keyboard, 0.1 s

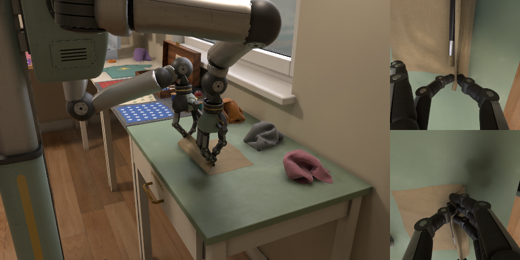R 46 513 1009, -4 100 -1, -92 -4 -39, 0, tips 0 -7 146, 23 -1 145, 0 10 149, -23 -1 146. L -34 513 1185, 7 99 -12, -91 1 -42, 0, tips 0 10 144, 23 -93 137, 0 -8 146, -23 -96 135. Base. Camera 1327, 0 39 92, 100 1 0

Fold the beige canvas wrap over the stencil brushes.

R> d4 f1 w2 L> d5 f1 w2
